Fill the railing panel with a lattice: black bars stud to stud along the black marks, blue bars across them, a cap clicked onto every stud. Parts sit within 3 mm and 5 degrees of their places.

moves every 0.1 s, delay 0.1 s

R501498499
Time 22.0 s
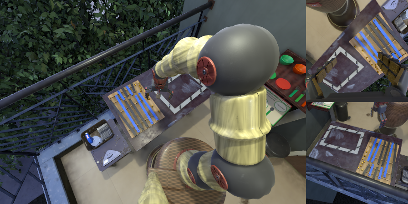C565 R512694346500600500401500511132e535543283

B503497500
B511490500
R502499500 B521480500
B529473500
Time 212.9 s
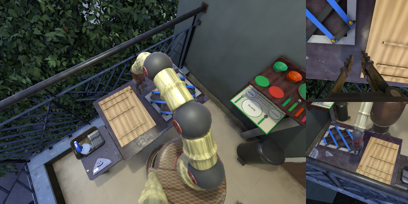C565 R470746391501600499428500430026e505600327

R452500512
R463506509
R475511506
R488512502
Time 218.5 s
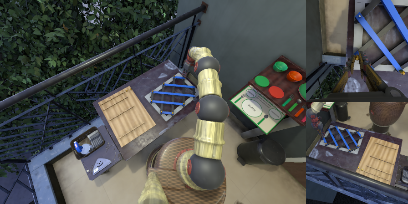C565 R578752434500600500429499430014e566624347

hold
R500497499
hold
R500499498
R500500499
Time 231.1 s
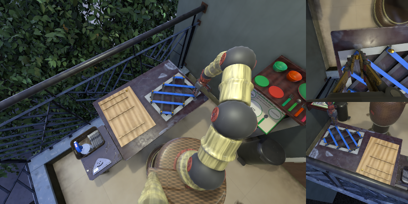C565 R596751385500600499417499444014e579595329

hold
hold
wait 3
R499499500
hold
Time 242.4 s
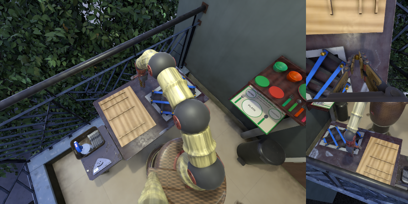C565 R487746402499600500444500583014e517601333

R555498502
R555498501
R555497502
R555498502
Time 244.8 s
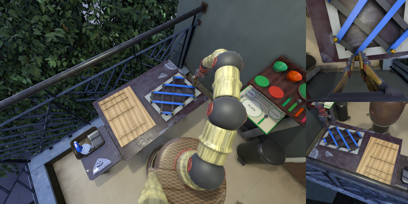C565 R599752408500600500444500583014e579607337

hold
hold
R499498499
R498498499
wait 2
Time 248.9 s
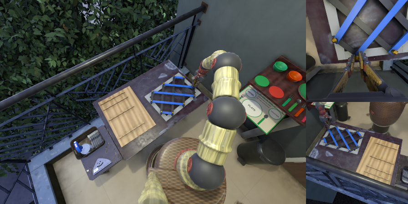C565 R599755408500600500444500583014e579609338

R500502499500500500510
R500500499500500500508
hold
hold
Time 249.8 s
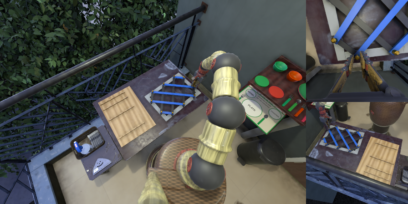C565 R599756408500600500444500583022e579609338

R499488501
R498490501
R499493501
hold
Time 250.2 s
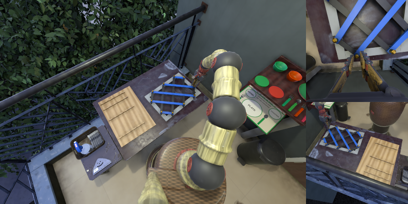C565 R598752409500600500444500583022e578607338

hold
R500499499500500500478
hold
hold
hold
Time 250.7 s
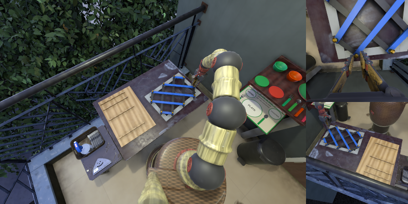C565 R598752409500600500444500583021e578607338

hold
hold
hold
hold
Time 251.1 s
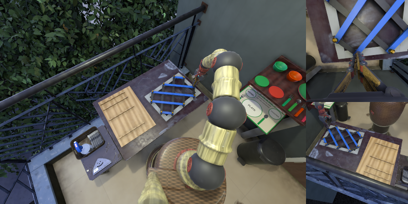C565 R599752409500600500444500583000e578607338

hold
R499502499
R499506499
R500511499
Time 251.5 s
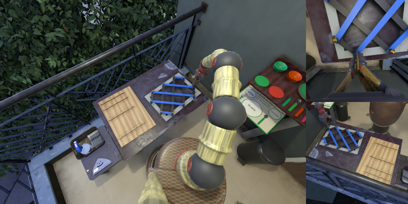C565 R598753409500600500444500583000e578608338

R500515499
R500519499
R500522498
hold
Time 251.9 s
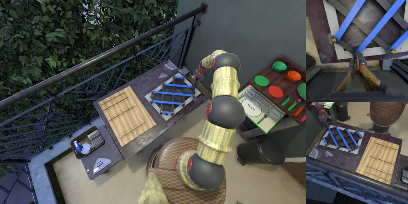C565 R599754412500600500444500583000e579611342

hold
R499515498
R499508497
R497494493
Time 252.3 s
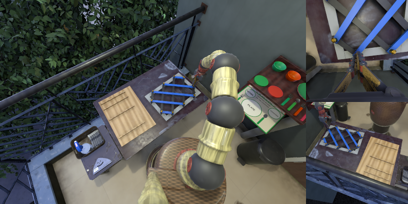C565 R599754411500600499444501583000e579610341

R493480487501499500526
R484474473
R477477462502500500500
R473490455
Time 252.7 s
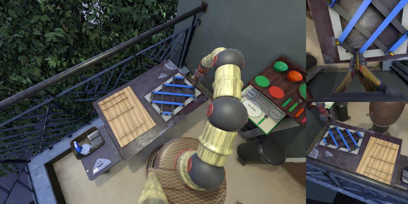C565 R594747401500600500443500582000e575596332

R473497457
R473500457
R474499457
R474498457
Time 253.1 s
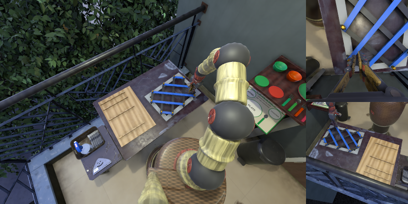C565 R582746383500600501444500583017e569587326

R475499458
R477501463
R482503470
R490505482
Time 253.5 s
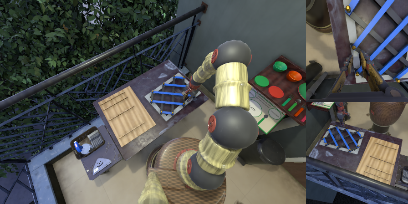C565 R572746367500600501444500583026e564582322

R496507492
hold
hold
R501498500
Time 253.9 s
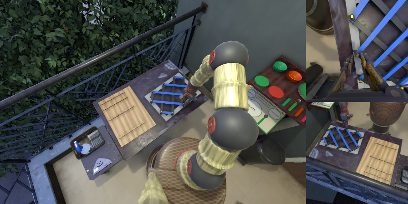C565 R570749363500600500444500583026e564583323

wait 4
R501499499
hold
hold
R501498500
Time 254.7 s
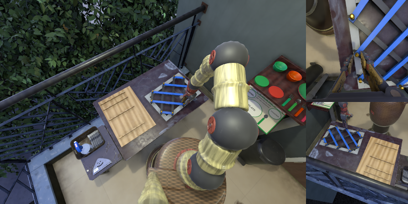C565 R570749364500600500444500583026e564583323

hold
R501501499
R501507499
R501512499
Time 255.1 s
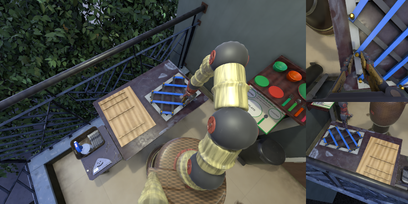C565 R571750364500600500444500583026e564584324

R500516499
R500513499500500500490
R500506499
R500501499
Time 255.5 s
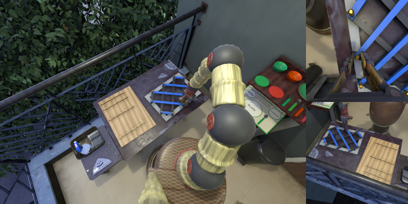C565 R570756364500600500444500583026e564589326

hold
hold
R501498499500500500480
hold
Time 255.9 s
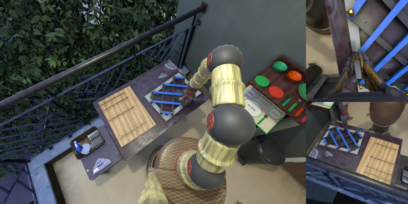C565 R570756364500600500444500583015e564589326

hold
hold
hold
hold
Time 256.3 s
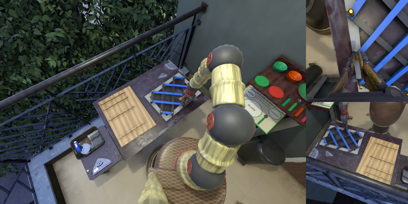C565 R570756364500600500444500583014e564589326

hold
hold
R500500499
R500502499
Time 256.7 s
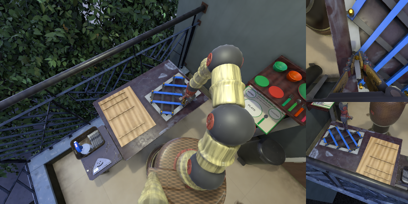C565 R570756364500600500444500583014e564589326

R500506499
R500509499
R500510499
hold
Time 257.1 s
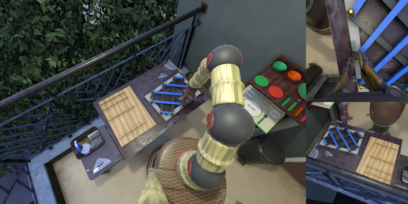C565 R571757365500600500444501583014e565590328

R500505499
R500500499
R500498499
R500496499
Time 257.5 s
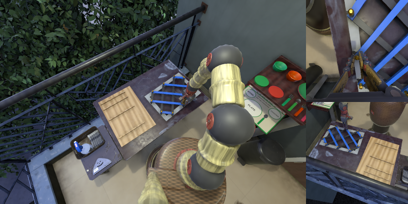C565 R570756364500600499444501583014e564589326

hold
hold
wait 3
R500496499500500501510
R500496499500500501509
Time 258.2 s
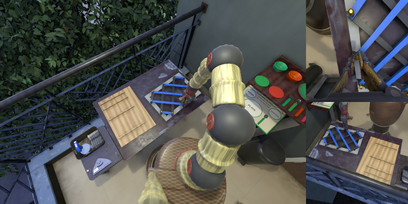C565 R570756363500600500444500583014e564589326

hold
hold
hold
hold
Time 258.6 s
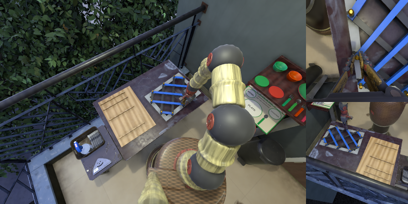C565 R570756364500600500444500583022e564589326

R501499499500500500500
R501499500
hold
hold
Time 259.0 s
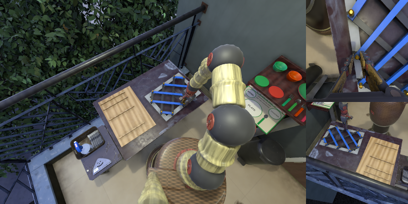C565 R570756364500600500444500583023e565589326

hold
R500491499
R500482499
R499468500
R494458500500500500540
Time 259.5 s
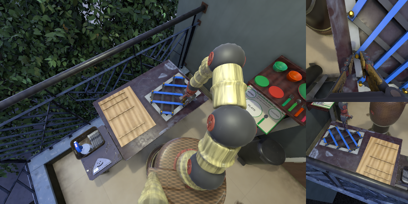C565 R570751364500600500444500583023e564583323

R479458505500500500540
R463466508500500500540
R453476511499500500540
R449481513499500500540
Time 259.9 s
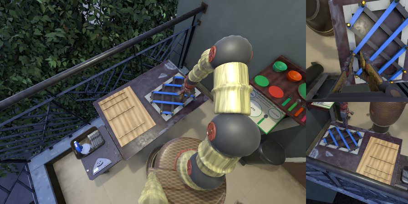C565 R559735367500600500444500583023e554572318

R448483513500500501540
R449484512500500501540
R454485511500500501540
R461487509500500501540
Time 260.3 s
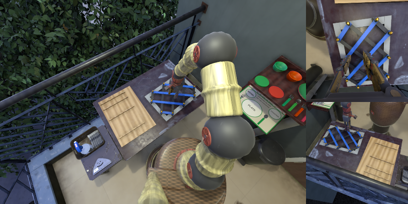C565 R537728372501600500444501583053e542570316

R473491505500500501540
R484493504501500501540
R494496501500500501540
R499498500500500501540
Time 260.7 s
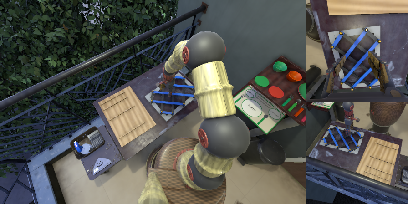C565 R527725375501600500444500583089e538569316

R501499499500500501539
hold
hold
hold
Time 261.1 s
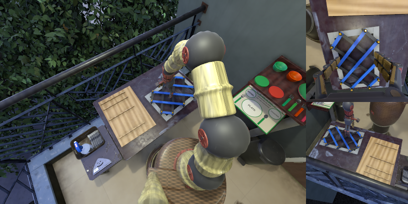C565 R527725375500600500444500583123e538569316

hold
R504501505500500500460
R507503513500500500460
R512507526500500500460
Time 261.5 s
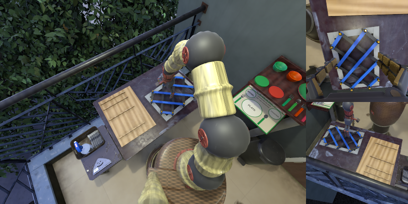C565 R528726377500600500444500583132e538571318

R517510537
R521513544
R522514546501500500460
R523514547501500500460
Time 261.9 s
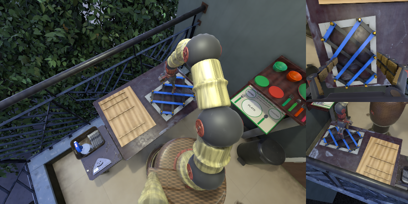C565 R535731393500600499444501583120e543583328

R523513547502500500460
R522513547502500500460
R522514547501500500460
R522514547501500499460
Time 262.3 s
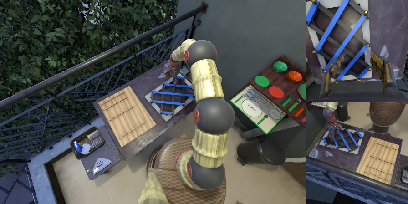C565 R544738414499600499444501583084e548599339

R522514546502500499460
R519513541502500500460
R516512533501500500465
R510511520
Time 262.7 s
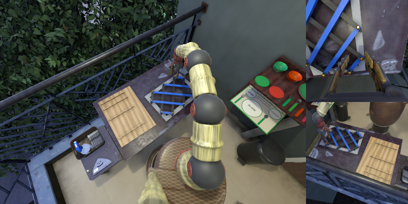C565 R553745432500600498444501583047e553618347

R504509508502500500500
R501504501
R500499500
hold
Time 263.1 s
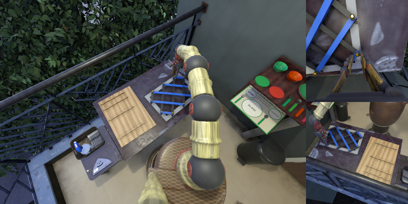C565 R555749437500600499444500583026e553622347

hold
R501504499
R501509499
R501514498
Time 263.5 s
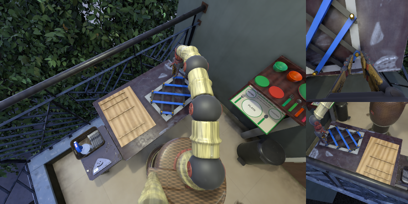C565 R555751437500600500444500583026e553625348

R500514499500500500490
R500510498
R500503499
hold
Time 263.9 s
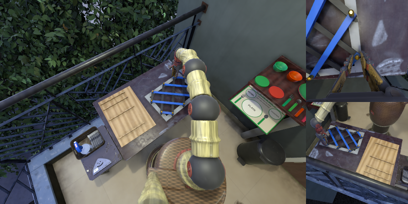C565 R555756437500600499444501583026e553629348

hold
R501498499500500500478
hold
hold
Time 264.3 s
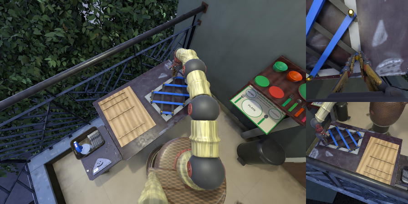C565 R555756437500600499444501583015e553629349

hold
hold
hold
hold
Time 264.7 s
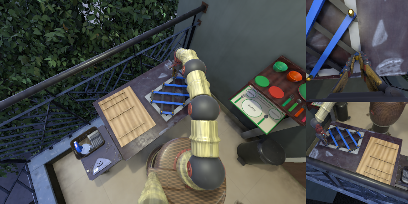C565 R555756437500600499444501583014e553629349

hold
hold
hold
R500500498
R500502498
